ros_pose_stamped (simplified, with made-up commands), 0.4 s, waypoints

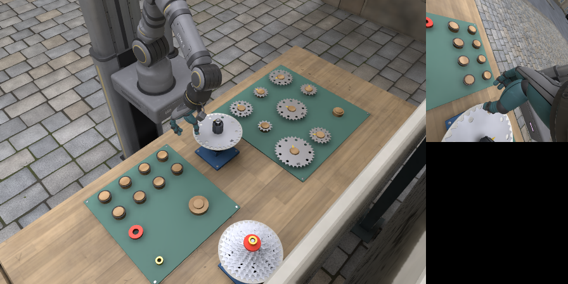R 391 -130 146, 21 12 -97, -84 -49 -24, 43, tips 13 12 105, 18 67 106, 3 68 105. Base. Camera 915 -550 892, -45 46 -77, 70 71 1
pose: {position: {x: 0.3912, y: -0.1300, z: 0.1465}, orientation: {x: -0.861, y: 0.493, z: -0.061, w: 0.107}}
gripper: {position: 0.0427}
thumb: {thumb_x: 0.0125, thumb_y: 0.0121, thumb_z: 0.1046}
index: {index_x: 0.0182, index_y: 0.0674, index_z: 0.1055}
middle: {middle_x: 0.0034, middle_y: 0.0675, middle_z: 0.1053}
base: {forward: 0.0000, left: 0.0000, turn_left: 0.000}

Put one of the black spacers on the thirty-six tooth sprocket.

pose: {position: {x: 0.3958, y: -0.1846, z: 0.0830}, orientation: {x: -0.847, y: 0.531, z: -0.012, w: 0.021}}
gripper: {position: 0.0506}
thumb: {thumb_x: 0.0128, thumb_y: 0.0078, thumb_z: 0.1045}
index: {index_x: 0.0181, index_y: 0.0707, index_z: 0.1054}
middle: {middle_x: 0.0034, middle_y: 0.0714, middle_z: 0.1053}
base: {forward: 0.0002, left: 0.0002, turn_left: 0.000}
